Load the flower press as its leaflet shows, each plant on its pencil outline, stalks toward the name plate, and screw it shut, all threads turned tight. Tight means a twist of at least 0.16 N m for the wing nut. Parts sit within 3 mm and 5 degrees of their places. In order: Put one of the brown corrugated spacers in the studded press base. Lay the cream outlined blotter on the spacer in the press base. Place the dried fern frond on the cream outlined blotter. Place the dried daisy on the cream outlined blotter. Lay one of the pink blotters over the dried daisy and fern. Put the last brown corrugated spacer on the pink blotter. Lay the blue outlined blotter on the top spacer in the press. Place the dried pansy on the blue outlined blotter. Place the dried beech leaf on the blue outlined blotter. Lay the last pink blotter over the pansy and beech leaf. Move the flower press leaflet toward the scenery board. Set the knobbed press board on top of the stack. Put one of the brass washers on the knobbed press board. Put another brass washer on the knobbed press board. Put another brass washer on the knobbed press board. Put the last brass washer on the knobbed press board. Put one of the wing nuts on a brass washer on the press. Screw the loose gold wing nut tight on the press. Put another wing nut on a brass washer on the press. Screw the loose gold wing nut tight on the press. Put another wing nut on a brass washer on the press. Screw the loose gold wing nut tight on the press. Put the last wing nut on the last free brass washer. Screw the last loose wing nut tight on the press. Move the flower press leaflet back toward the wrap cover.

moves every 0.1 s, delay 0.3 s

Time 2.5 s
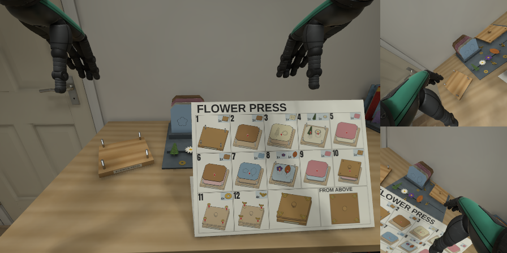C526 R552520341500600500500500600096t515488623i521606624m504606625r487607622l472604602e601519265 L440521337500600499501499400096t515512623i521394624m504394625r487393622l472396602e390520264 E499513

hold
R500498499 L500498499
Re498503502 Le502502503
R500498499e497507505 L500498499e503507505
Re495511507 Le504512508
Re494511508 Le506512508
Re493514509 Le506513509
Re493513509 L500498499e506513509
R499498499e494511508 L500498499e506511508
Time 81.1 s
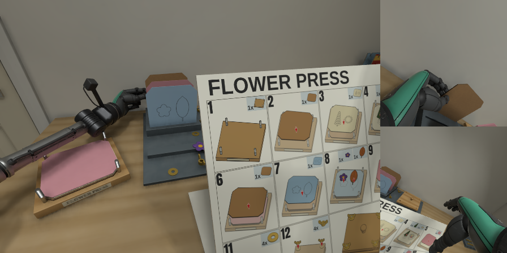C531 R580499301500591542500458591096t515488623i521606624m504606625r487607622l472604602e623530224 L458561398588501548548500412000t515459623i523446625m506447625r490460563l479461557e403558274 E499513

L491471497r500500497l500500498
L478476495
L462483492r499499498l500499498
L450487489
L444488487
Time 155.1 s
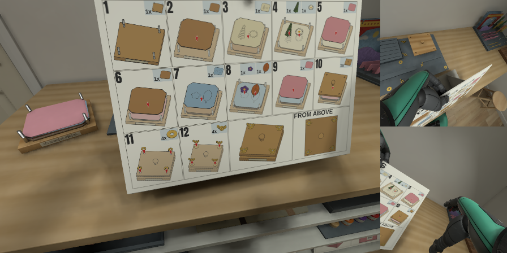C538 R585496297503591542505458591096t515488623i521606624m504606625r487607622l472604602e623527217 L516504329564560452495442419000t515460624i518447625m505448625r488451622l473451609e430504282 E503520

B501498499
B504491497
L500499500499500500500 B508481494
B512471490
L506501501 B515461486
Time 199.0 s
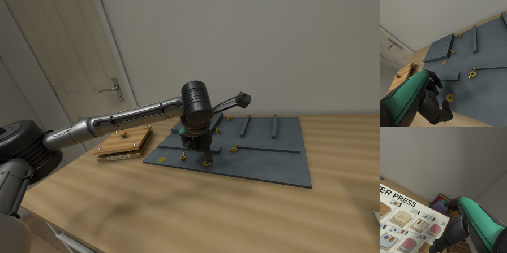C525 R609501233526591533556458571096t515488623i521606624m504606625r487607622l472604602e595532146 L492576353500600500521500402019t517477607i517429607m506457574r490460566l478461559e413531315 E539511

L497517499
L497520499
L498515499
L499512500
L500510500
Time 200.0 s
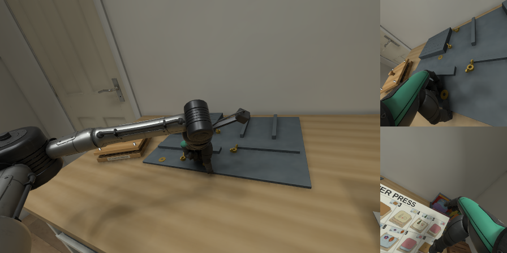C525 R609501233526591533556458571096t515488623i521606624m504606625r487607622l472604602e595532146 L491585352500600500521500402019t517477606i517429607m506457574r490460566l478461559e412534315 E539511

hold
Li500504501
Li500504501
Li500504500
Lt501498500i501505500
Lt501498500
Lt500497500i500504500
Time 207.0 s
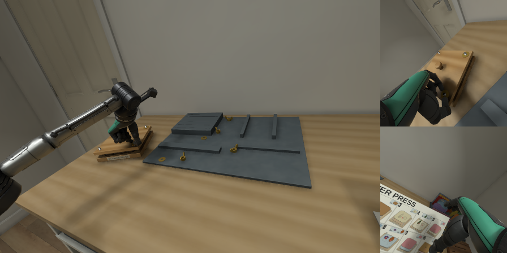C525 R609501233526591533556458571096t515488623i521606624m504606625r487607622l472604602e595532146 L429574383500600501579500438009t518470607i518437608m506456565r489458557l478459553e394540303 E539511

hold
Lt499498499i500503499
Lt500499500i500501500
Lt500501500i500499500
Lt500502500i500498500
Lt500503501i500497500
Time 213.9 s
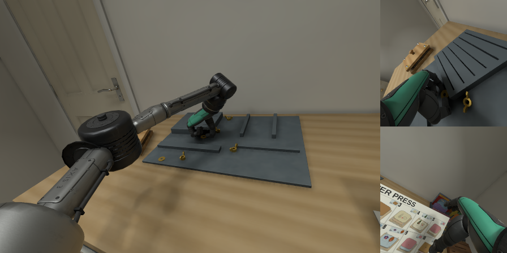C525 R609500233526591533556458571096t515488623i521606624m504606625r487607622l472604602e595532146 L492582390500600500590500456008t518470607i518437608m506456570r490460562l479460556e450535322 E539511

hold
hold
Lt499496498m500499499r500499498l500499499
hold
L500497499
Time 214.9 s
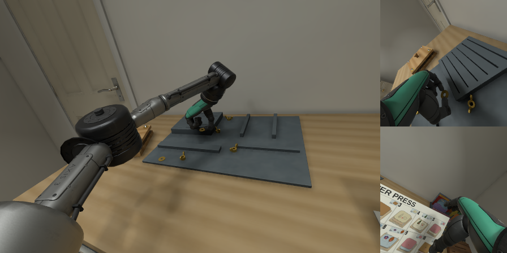C525 R609500233526591533556458571096t515488623i521606624m504606625r487607622l472604602e595532146 L492573390500600500590500456009t517470607i518437608m506455565r490459558l479459552e452531322 E539511

hold
L499499501m500500502r500500502
hold
hold
B500503502
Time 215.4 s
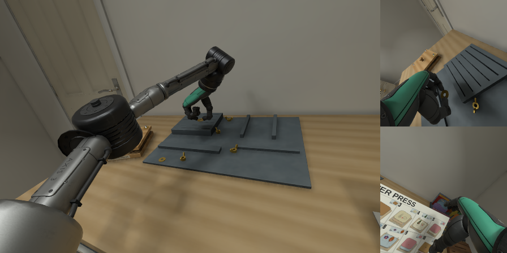C525 R609501233526591533556458571096t515488623i521606624m504606625r487607622l472604602e595532146 L492565390500600500590500456008t517470607i518437608m506456567r490459559l478460554e453528321 E539511

B499512506
B498524512
B497537518
B496547524
B495556528
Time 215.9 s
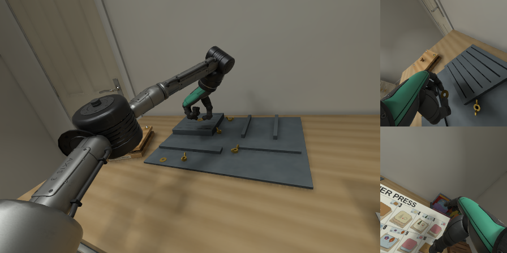C525 R609502233526591533556458571096t515488623i521606624m504606625r487607622l472604602e593532148 L492565390500600500590500456008t517470607i518437608m506456568r490459560l478460554e450528323 E539511

B494561531
B494564533
B494563533
B495559531
B495553527
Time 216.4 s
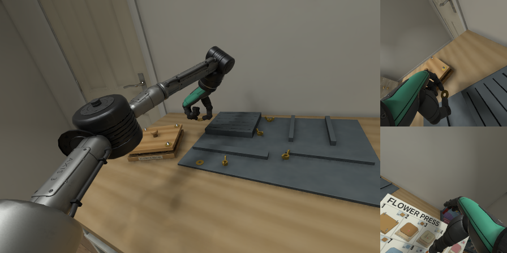C525 R609501233526591533556458571096t515488623i521606624m504606625r487607622l472604602e593532149 L492565390500600500590500456008t517470607i518437608m506456568r490459560l478460554e449528323 E539511

L502499498 B496544523
B497533517
B499520511
hold
hold
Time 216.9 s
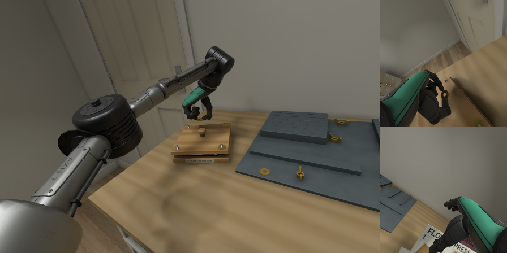C525 R609501233527591533556458572096t515488623i521606624m504606625r487607622l472604602e595532147 L492565390501600500590499456008t517470607i518437608m506456568r490459560l478460554e452528322 E539511

hold
hold
hold
hold
hold
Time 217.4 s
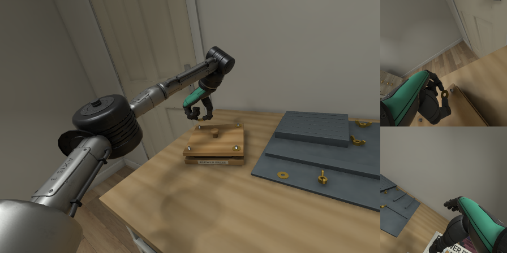C525 R609501233526591533556458571096t515488623i521606624m504606625r487607622l472604602e595532146 L492565390500600500590500456008t517470607i518437608m506456568r490459560l478460554e453529322 E539511

hold
hold
hold
L497498502500504500500
L494497503500508500500
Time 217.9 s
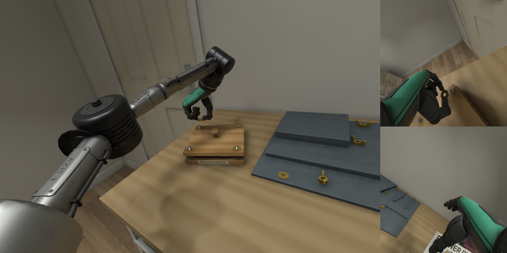C525 R609501233526591533556458571096t515488623i521606624m504606625r487607622l472604602e595532146 L492565390500600500590500456008t517470607i518437608m506456568r490459560l478460554e453529322 E539511

L490494506500513500500
L489495507501515500500
L488500507501515500500
L490508506500512500500
L495515504500508500500
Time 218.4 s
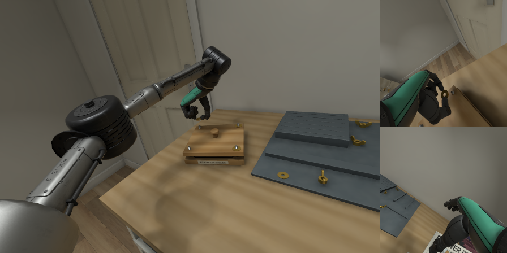C525 R609501233526591533556458571096t515488623i521606624m504606625r487607622l472604602e595532146 L490564392500600500584500445008t517470607i518437608m506456568r490459560l478460554e446528322 E539511

L499517501
L500512500
hold
hold
hold
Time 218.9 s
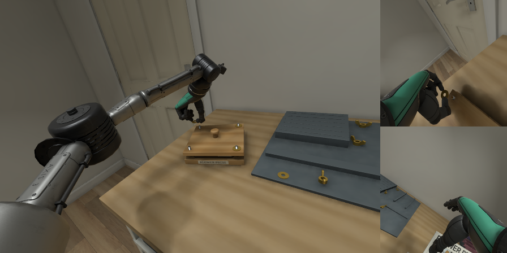C525 R609501233526591533556458571096t515488623i521606624m504606625r487607622l472604602e595532146 L487569394500600501575500433008t517470607i518437608m506456568r490459560l478460554e440531322 E539511

L500500499
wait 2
L503501501
L506502501499499499500
L509503501
L508503501499500499500
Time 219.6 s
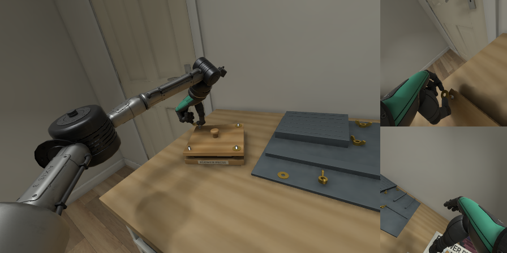C525 R609501233526591533556458571096t515488623i521606624m504606625r487607622l472604602e595532146 L487570394500600501575500434008t517470607i518437608m506456568r490459560l478460554e441531322 E539511

L506502500
L502500500
hold
hold
L500500500500500499500
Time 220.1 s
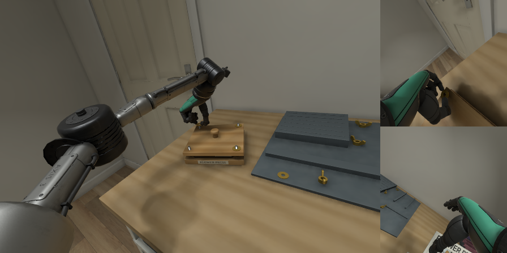C525 R609501233526591533556458571096t515488623i521606624m504606625r487607622l472604602e595532146 L490571394501600499575499434008t517470607i518437608m506456568r490459560l478460554e444532322 E539511

L499501500
L499502500500500499500
L499503500
hold
L499502500
L500502500
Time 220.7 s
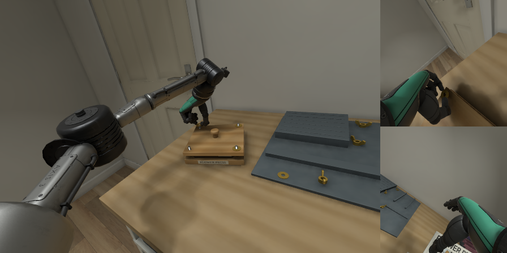C525 R609501233526591533556458571096t515488623i521606624m504606625r487607622l472604602e595532146 L490572394502600499575498434008t517470607i518437608m506456568r490459560l478460554e443532322 E539511

L500504499
L500504499
L500503500
L500502500
hold
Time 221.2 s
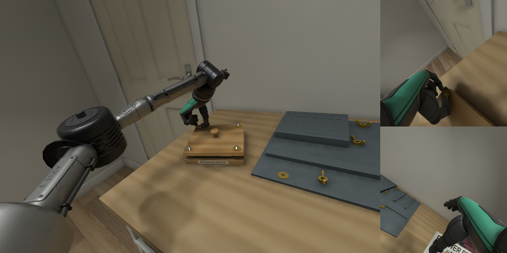C525 R609501233526591533556458571096t515488623i521606624m504606625r487607622l472604602e595532146 L490574394502600499575498434008t517470607i518437608m506456568r490459560l478460554e443533323 E539511

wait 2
Lt500499499i500502499
Lt499500500i500501500
Lt500501500i500499500
Lt500502500i500498500
Lt500503500i500497500
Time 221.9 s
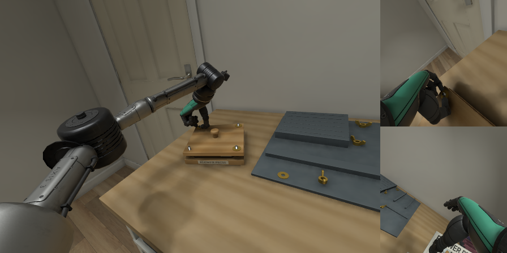C525 R609501233526591533556458571096t515488623i521606624m504606625r487607622l472604602e595532146 L490575394502600499575498434008t517470607i518437608m506456568r490459560l478460554e443533323 E539511

Lt500505500i499494500m500500503r500500502l500500502
Lm500500505
Lm500500505r500500503l500500503
Lm500500504
Lr500500502
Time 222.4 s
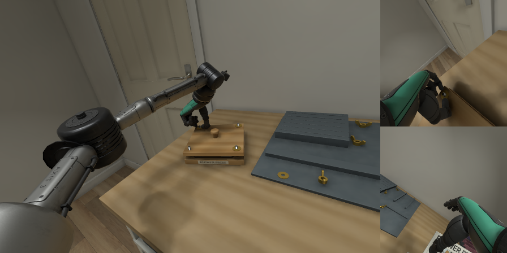C525 R609501233526591533556458571096t515488623i521606624m504606625r487607622l472604602e595532146 L490575394502600499575498434015t517474607i518433608m506456569r490459561l478460555e443533323 E539511

L500493500r500500502l500500501
L499481500e501489498
L500472500r500501501
L500471500r500501501l500501501
L500479499
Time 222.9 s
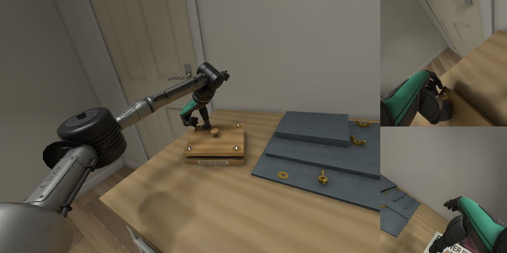C525 R609501233526591533556458571096t515488623i521606624m504606625r487607622l472604602e595532146 L490573394502600499575498434017t517476607i517431608m506456574r490459565l478460558e443532322 E539511

Ll501501501
hold
hold
hold
L500499500
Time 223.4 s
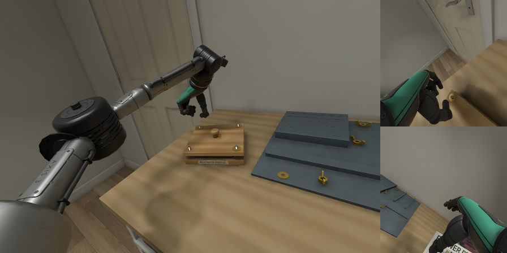C525 R609501233526591533556458571096t515488623i521606624m504606625r487607622l472604602e595532146 L490563394503600499575498434018t517476607i517431608m506456574r490460566l478461559e444528322 E539511

hold
L503498495500503500500t500501500i500498500
L510497484500508500500
L519495471500514500500
L527494460500519500500
L533494453500523500500e485498498
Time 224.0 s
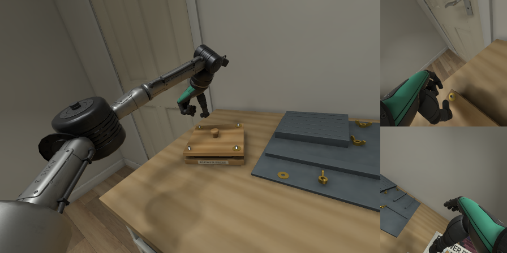C525 R609501233526591533556458571096t515488623i521606624m504606625r487607622l472604602e595532146 L491563392502600499572498430019t517477607i517429608m506456574r490460566l479461559e443528322 E539511

L537496448500525501500e490496498
L538499446500526501500e493496498
L539502444500527500500
L538504445500527500500
L538508445500527500500
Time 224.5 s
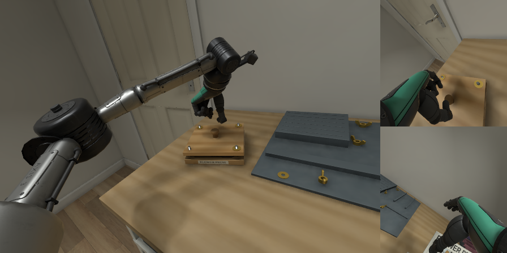C525 R609501233526591533556458571096t515488623i521606624m504606625r487607622l472604602e595532146 L507561369501600499540499409019t517477607i517429608m506456574r490460566l479461559e437527321 E539511

L538511446500527500500e510500501
L538513447500526500500e513499501
L534515451500524501500e514499501
L529516458499521500500
L520517470499515500500
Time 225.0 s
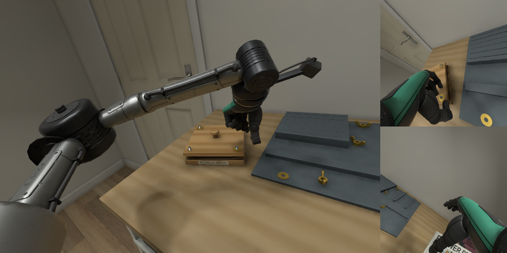C525 R609501233526591533556458571096t515488623i521606624m504606625r487607622l472604602e595532146 L526565342500600500496500400019t517477607i517429608m506456574r490460566l479461559e440527322 E539511

L511520484
L504518495500502500500
L501510499
hold
hold
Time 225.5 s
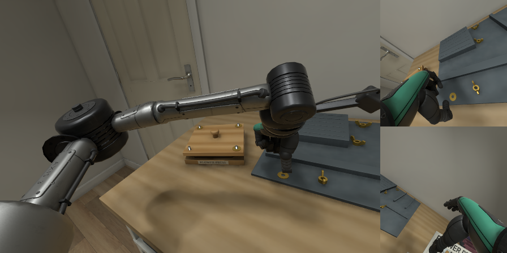C525 R609501233526591533556458571096t515488623i521606624m504606625r487607622l472604602e595532146 L535574329500600500474500403019t517477607i517429608m506456574r490460566l479461559e445530322 E539511

L500509502
L500518503
L500522503
L501517501
L500513500
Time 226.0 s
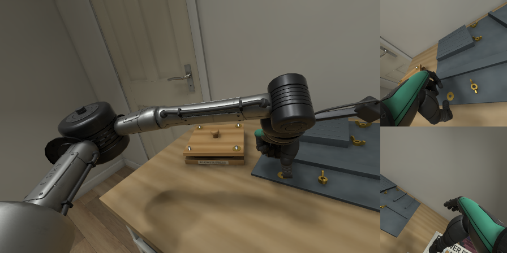C525 R609501233526591533556458571096t515488623i521606624m504606625r487607622l472604602e595532146 L535578330500600500474500403019t517477607i517429608m506456574r490460566l479461559e445532323 E539511

L500511500
hold
L500502500
hold
Lt499500499
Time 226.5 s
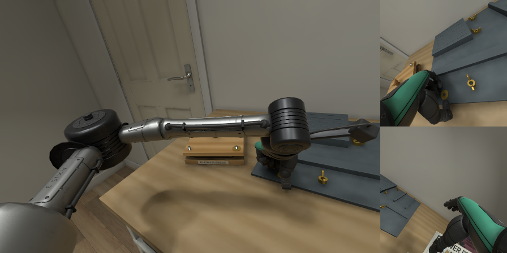C525 R609501233526591533556458571096t515488623i521606624m504606625r487607622l472604602e595532146 L536585330500600500474500403019t517477607i517429608m506456574r490460566l479461559e445535323 E539511

hold
Lt500495500i500505500
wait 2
Li501505500
Li501505501
Lt501498500
Lt501497500i500505500
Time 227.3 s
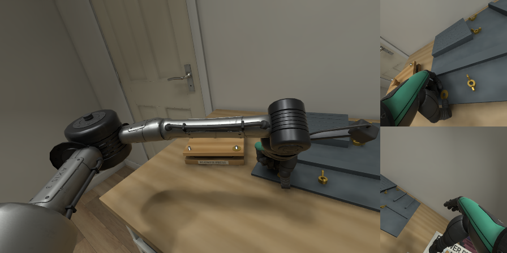C525 R609501233526591533556458571096t515488623i521606624m504606625r487607622l472604602e595532146 L536585330500600500474500403013t517473606i517433607m506456574r490460566l479461559e445535323 E539511

Lt500496500i500505500
Li500505500
Lt500500499i500501499
Lt501497498i501504498m500500498r500500498l500500498
Lm500500497r500500497
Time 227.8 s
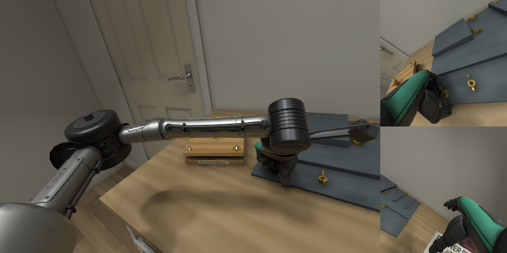C525 R609501233526591533556458571096t515488623i521606624m504606625r487607622l472604602e595532146 L536585330500600500474500403009t517471607i518438608m506456574r490460566l479461559e445535323 E539511

L500499499m500500497l501500497
L500496499m500500497r500500497
L500491500t500497498m500500497r500500497l501499498
L500486500i501505498m500500497l500500498e498491499
L499483500m500500497r500500497l500500498
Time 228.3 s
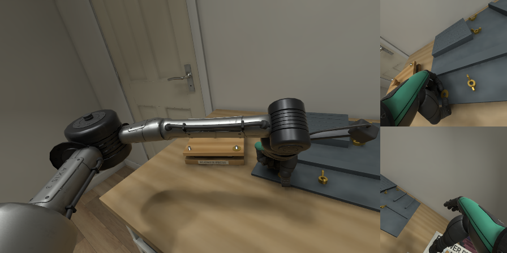C525 R609501233526591533556458571096t515488623i521606624m504606625r487607622l472604602e595532146 L536584330500600500474500403008t518470607i518438608m506456571r490460563l479461557e445535323 E539511

L499482500
L500486500m500500497l500499498
Lr499499498
hold
hold
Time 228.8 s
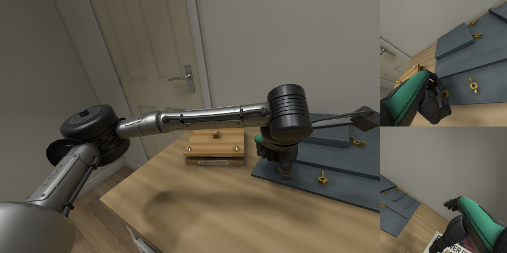C525 R610501233526591533556458571096t515488623i521606624m504606625r487607622l472604602e595533146 L535578330500600500474500403008t518470607i518437608m506456567r491460559l479461554e445531323 E539511

Lm500499499r500498499l500499499
L498499500
L490494505500499500500
L479489512500497500500
L468483519500495500500
L460481522500493500500
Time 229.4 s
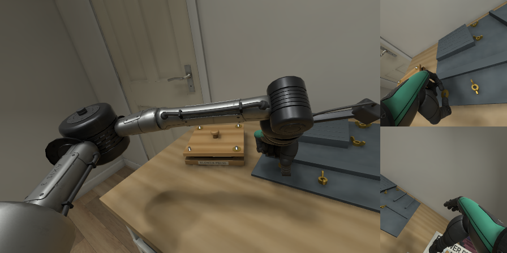C525 R610501233526591533556458571096t515488623i521606624m504606625r487607622l472604602e595533146 L534576331500600500475500403009t518470607i518437608m506455564r490458557l478459552e444531322 E539511

L455480525501493500500e462498493
L453482526501492500500e462499491
L452484527500492501500e462499489
L452486527500492501500
L452489527501492501500
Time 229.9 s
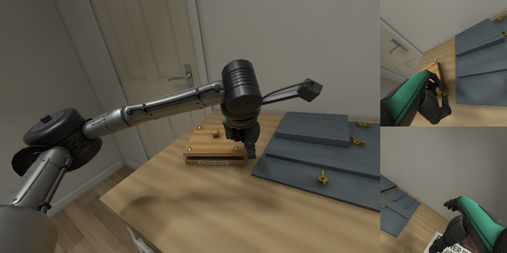C525 R609501233526591533556458571096t515488623i521606624m504606625r487607622l472604602e595532146 L515567342500600501485501401009t518470607i518437608m506455564r490457557l478459552e426530320 E539511

L451492527501492500500
L451495528501492500500
L452498527500492501500
L458505524500493501500
L467512519500494501500
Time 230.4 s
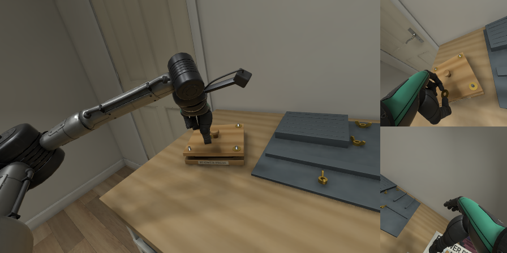C525 R609501233526591533556458571096t515488623i521606624m504606625r487607622l472604602e595532146 L491562356500600501499501400009t518470607i518437608m506455564r490457557l478459552e409534313 E539511

L481519511
L493520504
L499514500501500500500
hold
hold
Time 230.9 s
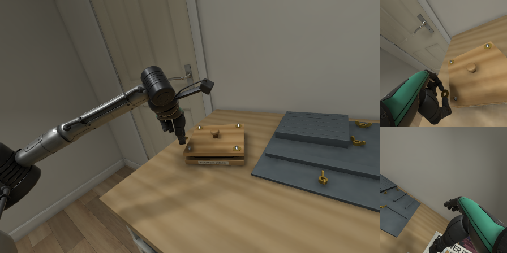C525 R609501233526591533556458571096t515488623i521606624m504606625r487607622l472604602e595532146 L477569364499600501507501400009t518470607i518437608m506455564r490457557l478459552e401538308 E539511

hold
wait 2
L501499500
hold
L501500500
hold
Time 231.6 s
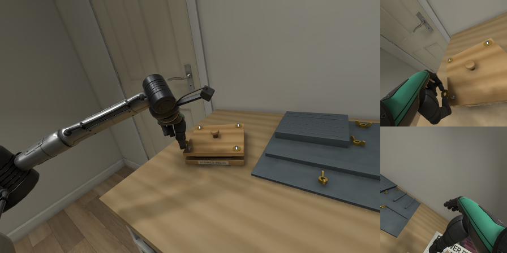C525 R609501233526591533556458571096t515488623i521606624m504606625r487607622l472604602e595532146 L477570364499600502507502400009t518470607i518437608m506455564r490457557l478459552e400538308 E539511

L500500500
hold
L501500499
L504502497499499500500
L506503494
L507504494
L505503495
